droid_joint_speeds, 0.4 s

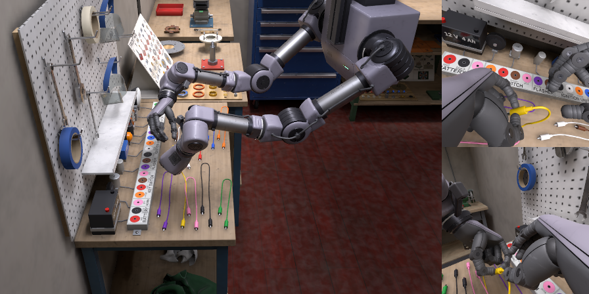R joints 48 -10 61 47 -74 -9, 679 20 178, -19 68 -71, 87 45 20, 22, tips 15 28 125, 22 66 125, 5 65 125, -11 40 66, -27 37 60. L joints 47 -8 59 23 -85 37, 666 69 115, -29 -70 -65, -87 -9 49, 0, tips 15 -36 108, 22 -56 109, 5 -45 62, -12 -42 56, -28 -40 51. Torso joints 523. Base. Camera 842 1298 1000, -21 -80 -56, -97 26 0

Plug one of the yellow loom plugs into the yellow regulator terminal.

[0.00, 0.00, 0.00, 0.00, 0.00, 0.00, 0.78, 0.000, 0.000, 0.000, 0.000, 0.000, 0.000, 0.000, 0.000, 0.000, 0.000, 0.000, 0.000, 0.000, 0.000, 0.000, 0.01, 0.00, -0.01, 0.06, -0.01, 0.03, 1.00, 0.000, 0.000, 0.000, 0.000, 0.000, 0.000, 0.000, 0.000, 0.000, 0.000, 0.000, 0.000, 0.000, 0.000, 0.000, 0.000, 0.000, 0.000, 0.000]
